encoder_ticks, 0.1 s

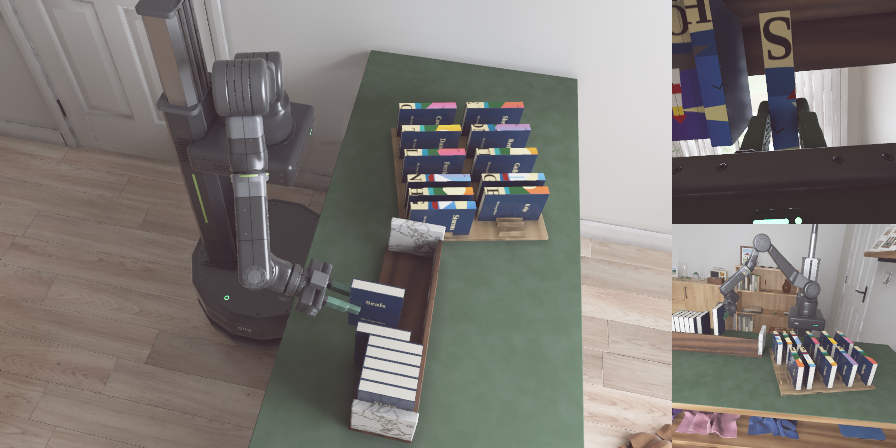R joints 73 60 74 88 67 -131, 421 -505 141, 95 1 -30, -1 100 0, 24. Torso joints 504. Base. Camera 531 -1148 1281, -14 59 -80, 97 23 0
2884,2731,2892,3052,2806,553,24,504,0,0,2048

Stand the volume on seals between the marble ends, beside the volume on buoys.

2903,2787,2826,3048,2824,557,0,504,0,0,2048
